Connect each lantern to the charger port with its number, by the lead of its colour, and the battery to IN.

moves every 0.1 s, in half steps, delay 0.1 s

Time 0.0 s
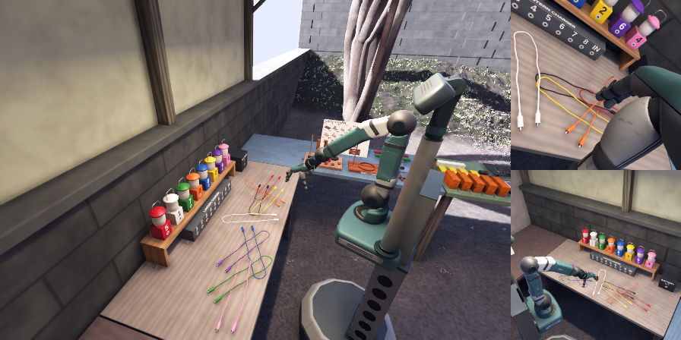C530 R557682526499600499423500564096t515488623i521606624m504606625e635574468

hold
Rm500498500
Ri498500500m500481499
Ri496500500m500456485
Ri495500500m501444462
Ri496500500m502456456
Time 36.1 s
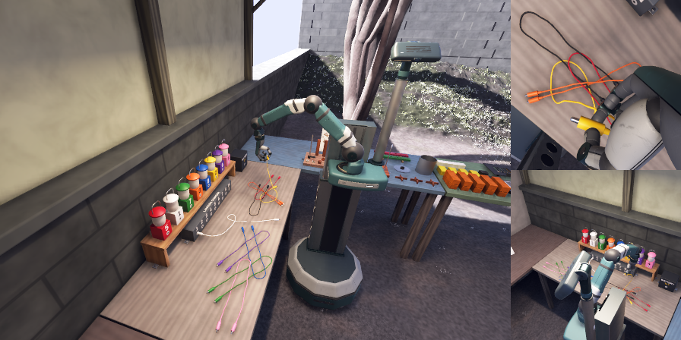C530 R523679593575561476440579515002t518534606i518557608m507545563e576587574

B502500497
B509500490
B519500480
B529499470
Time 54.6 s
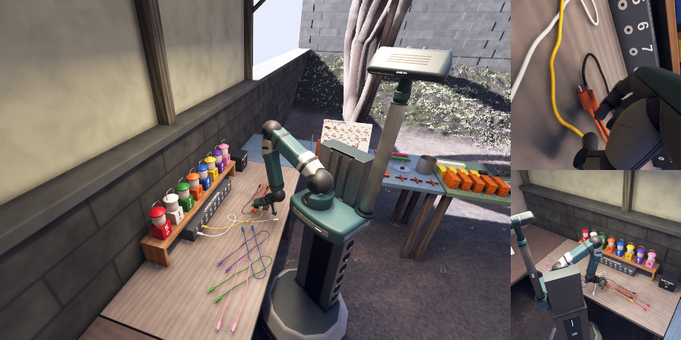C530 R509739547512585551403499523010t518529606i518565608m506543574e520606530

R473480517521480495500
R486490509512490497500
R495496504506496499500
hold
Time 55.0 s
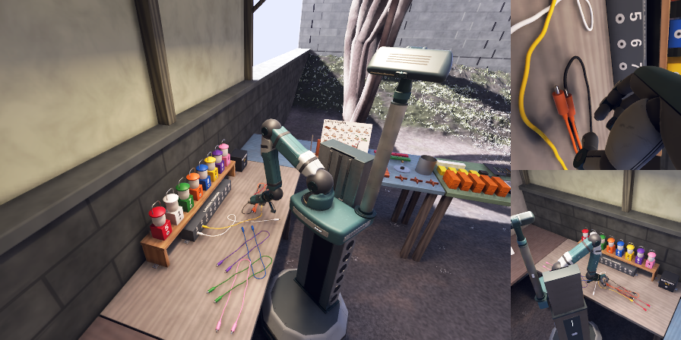C530 R505736550508579561401500513010t518529606i518565608m506543574e519605528

hold
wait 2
R500500497
hold
R500500500500500500500
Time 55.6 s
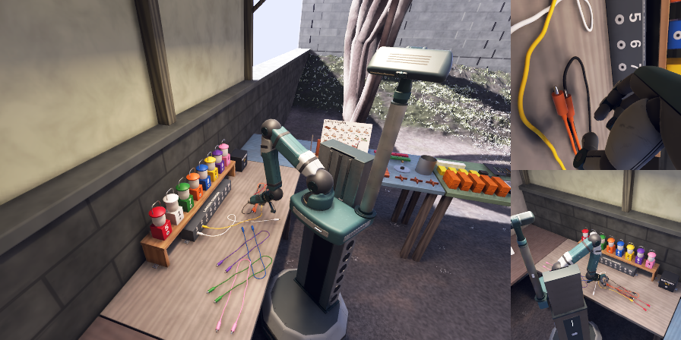C530 R505736549508579561401500513010t518529606i518565608m506543574e519605528

R500500500
hold
Rt500505500i500495500
R497504500493504500500
R493508503486508499500i501495500
R486514505474514496500i501496500
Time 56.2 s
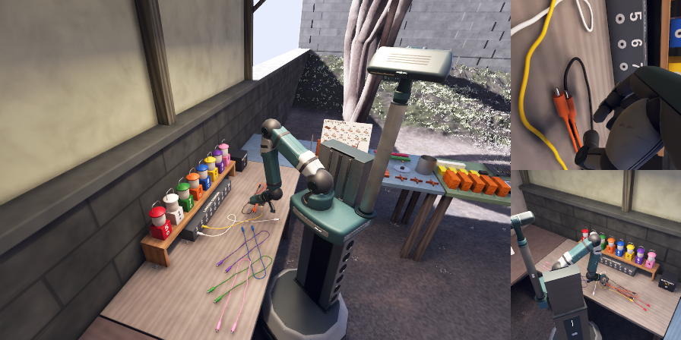C530 R504737549510582556401501516004t518533606i518561608m506543574e519604528

R484520505462522495500t500501500
R481524506456528493500t500501500
R480528508455530490500t500499500i500498499
R485528504469522492500t500501499i500496498m500500498
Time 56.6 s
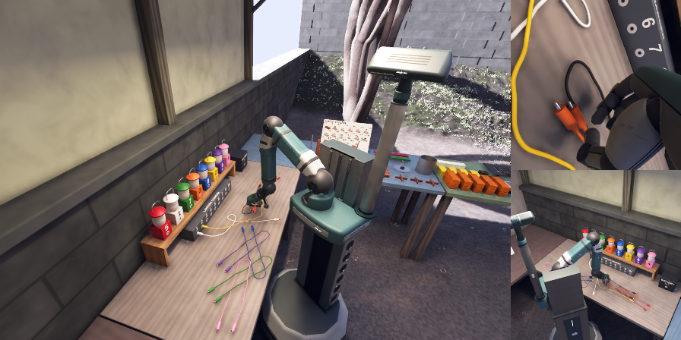C530 R501743550523594527406513532001t518535606i519558608m506543574e520600526

R492524501484512495500t500501500i499500500m500501500
R498518499m500500501
R498512499i500503501
Rm500500501
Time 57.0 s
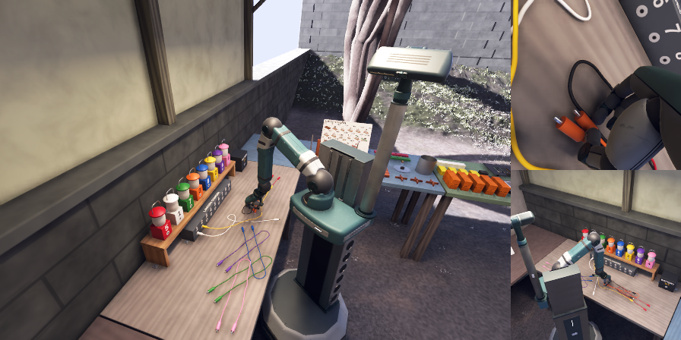C530 R500746550526595518408518536001t517535606i518558608m506543574e519603527

R497506498i500501500
R491506499500498500500
R487506498502496501500
R481506499505496506500t502501501i500500501
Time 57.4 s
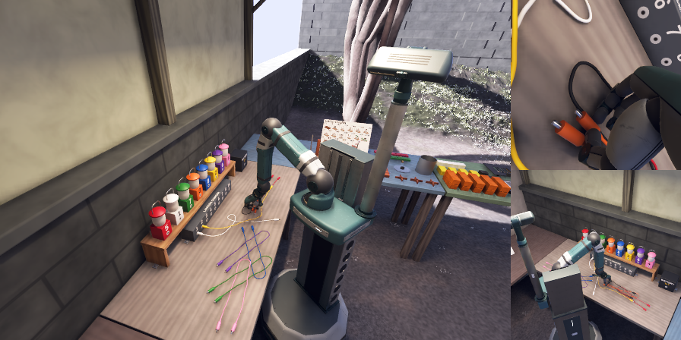C530 R498747550525595519408518535001t517535606i519558607m506544575e518603527

R480508498511500513500
R480508498513502519500t502502500
R481508499515502521500t502503500i499502502
R486508499509502514500t502504499
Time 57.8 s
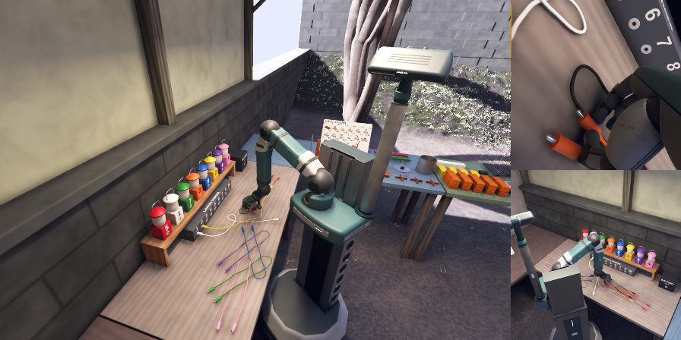C530 R493747549514595526407504537002t517534607i519557607m506544575e516607527

R493508500505500506500
Rt502504499i499502502
hold
R499508502t502505499
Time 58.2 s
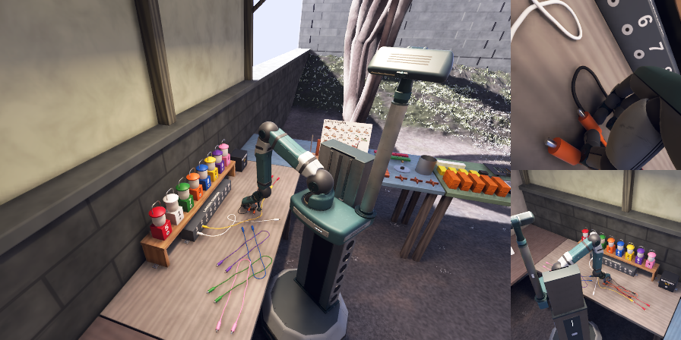C530 R492747549512595528407500537002t517534607i518558607m506544575e515608527

Ri499503502
Rt503505498
Rt503505498
Rt503505498
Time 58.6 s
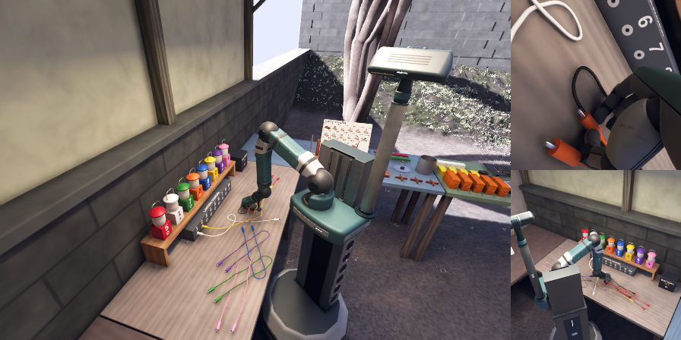C530 R492747549511595528407500537001t517535607i518558607m506544575e515608526

Rt503505498
Ri499502503
Rt502503499i500500501
Rt501504498i500497499m500500498
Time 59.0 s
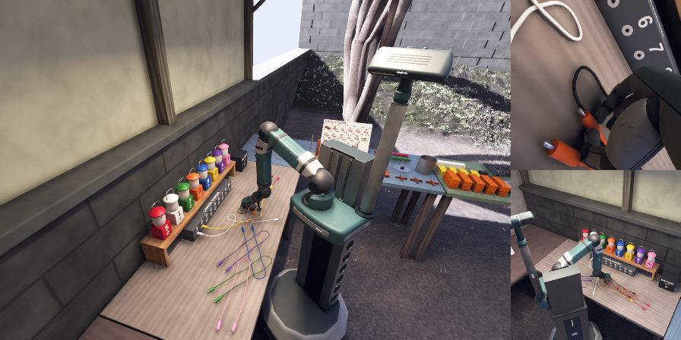C530 R492747549511595528407500537001t517535607i518558607m506544575e515608526

Rt501505497i501495498m500500497
Ri501496499m500500497
Rt501504498i501497499m500500497
R503508500499504502500i500498500m500500497
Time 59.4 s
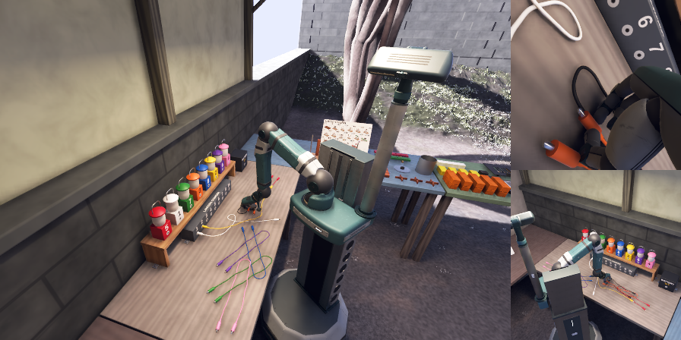C530 R492747549511595528407500537002t517534606i519558607m506544571e515608526

R503508500495508504500m500500497
R503508500488516506500t501503499m500500497
R503508502481526509500i500499500m500500497
R503508502479534512500
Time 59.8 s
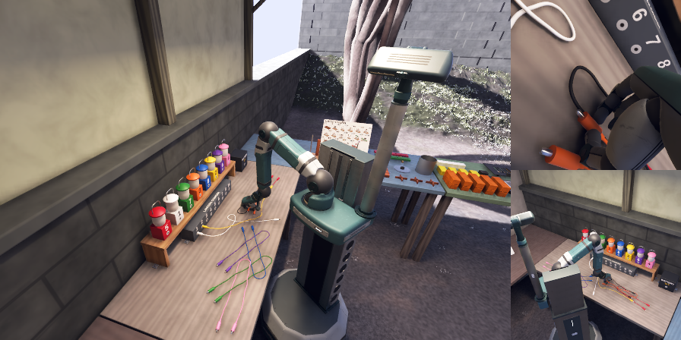C530 R492747549510598519412500548002t517534606i519558607m506544568e516607527

R504508501477540515500
R504508501477542518500
R504508501479542519500m500500501
R506506502479542522500
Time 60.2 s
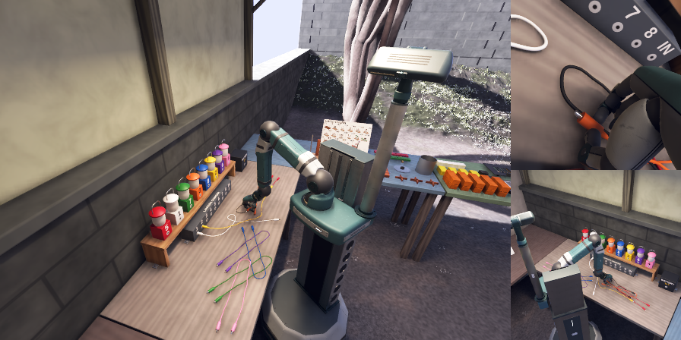C530 R492748548500600500430500571002t517534606i519558606m506544567e517607528

R506506502481544523500
R504506501482542524500
R504506501484542528500
R506506499486540529500
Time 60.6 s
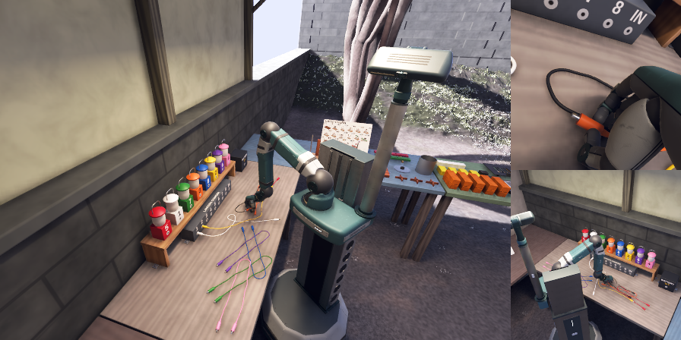C530 R491748548480597490455500590002t517534606i519558606m506544567e517610530

R506506499488540531500
R504508498490538535500
R504508498490536537500
R504508498493532537500
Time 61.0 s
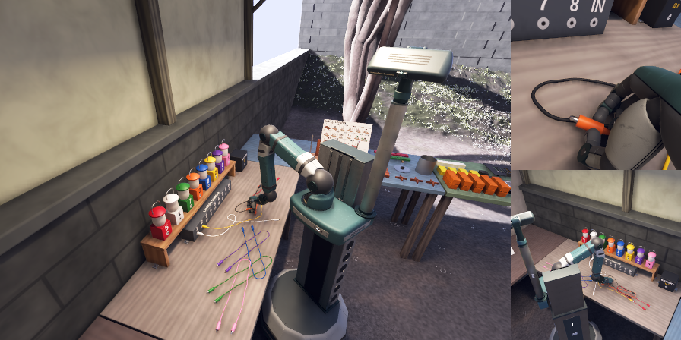C530 R491748548454588492482500598001t517534606i519558606m506544567e516616533

R504508498495526534500
R504506498497518525500
R502506497498512516500
R502506497500506510500
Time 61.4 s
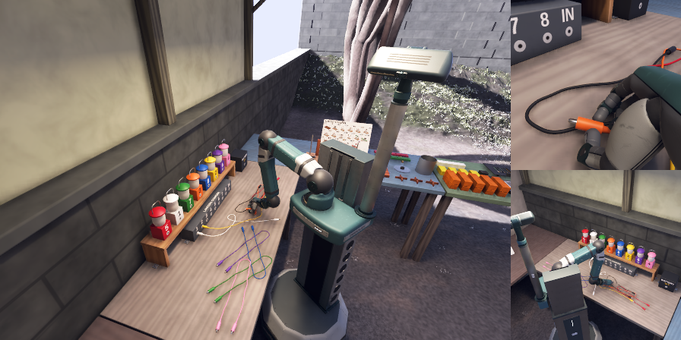C530 R491748548437578497496500600001t517534606i519557606m506544567e515622534

hold
hold
R501502498
R501498498t500505498i500497500m500500501
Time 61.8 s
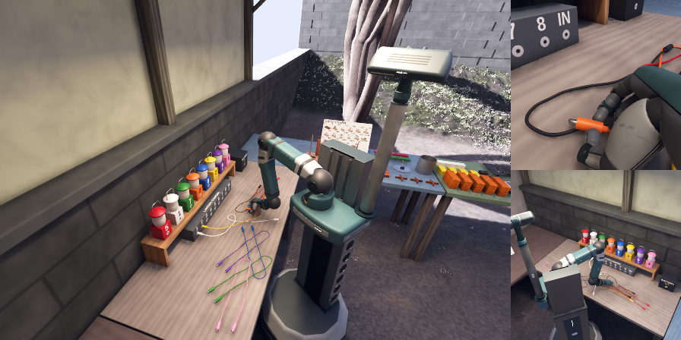C530 R491747548436577498497500600002t517534606i519558606m506544568e515623535

R501486498t501509496i501493498m500500499
R501470498t502512494i502491495m500501498
R500446497499500502500t501508496i501493497m500500497
R495426494496500502500t501505498i501496498m500500497
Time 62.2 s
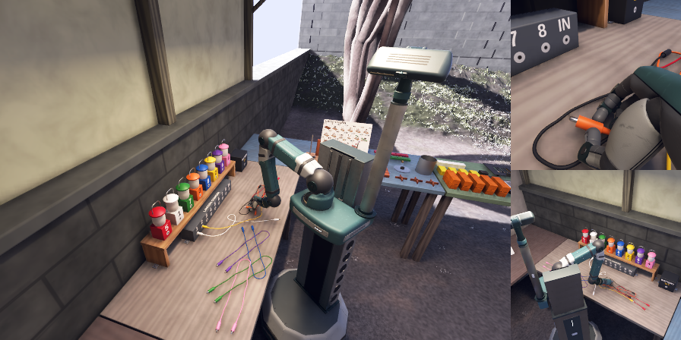C530 R491741548436577498497500600000t518536606i519558607m506544566e517616533

R482404484489500502500m500500497
R466390473480500503500m500501498
R449394458472502502500
R434408445463504500500t501507497i501494497
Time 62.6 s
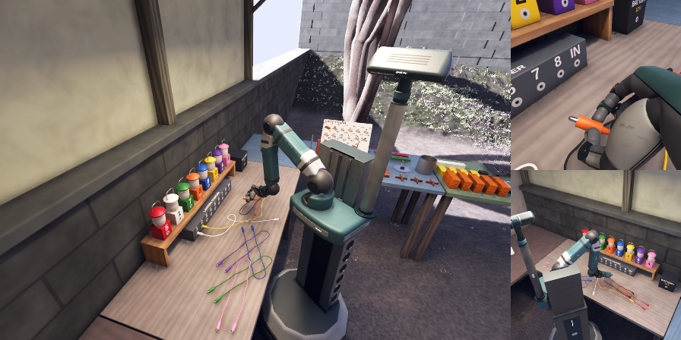C530 R484720543434575489498514599001t518535606i519558607m506545563e523591519

R421434432457506498500t501508496
R412462421452510495500t501509495i501492496
R409502414453512490500t501510494i501491495
R412538414458514487500t501511494i501490495
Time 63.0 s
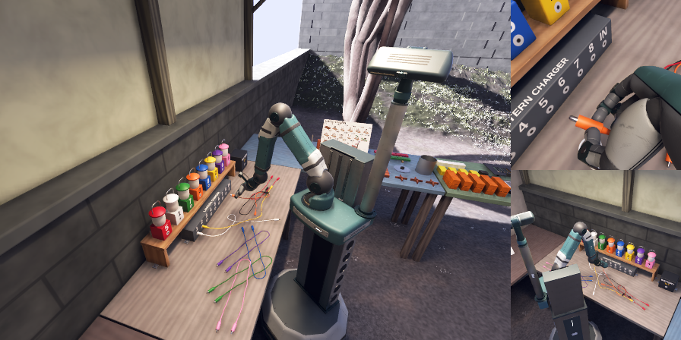C530 R467711526435570469506545589000t518536606i518558607m506545563e524579502

R422570421465514484500
R432588431472514484500
R440598449481512489500
R447598467487508491500
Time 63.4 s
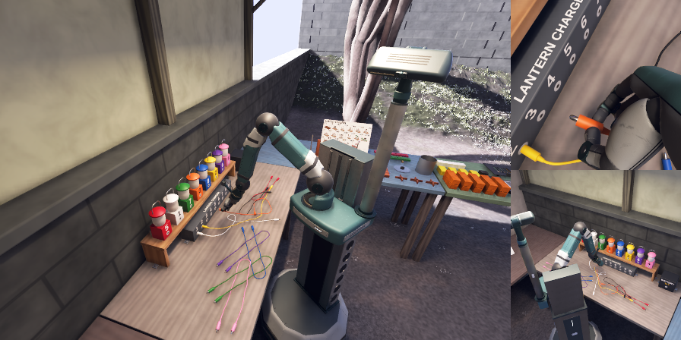C530 R452728512439569461520562576000t518536606i518558607m506545563e507593498

R459578485494504495500
R471554499
R482530504500500500500
R489514505t501509495i502492495
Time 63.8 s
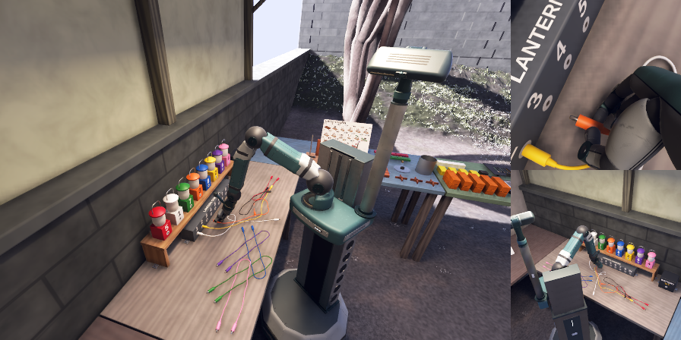C530 R445741510440569459523564574000t518536606i518558607m506545563e499605498

Rt500505497i501495497m500500499
Rt500504498i501496498
hold
hold
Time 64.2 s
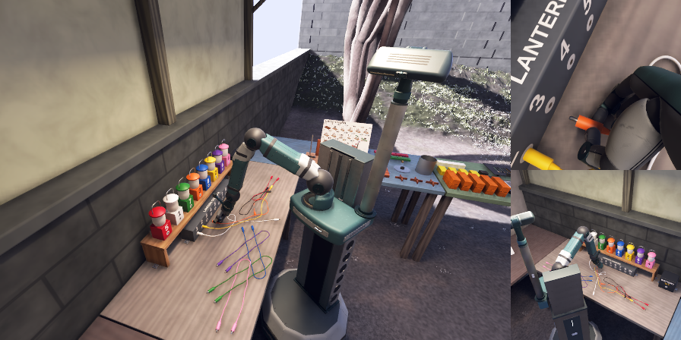C530 R444742510440569460523563574001t518535606i519558607m506545562e499605499

hold
hold
hold
R502500501
hold
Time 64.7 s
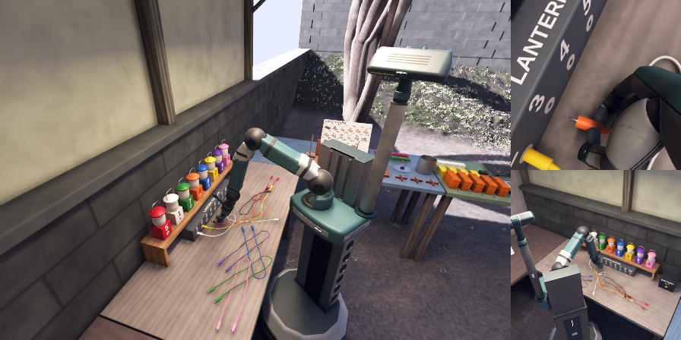C530 R444742511440569460523563574001t518535606i519558607m506545562e499605499

hold
hold
R489500505498504496500
R479498509494506491500
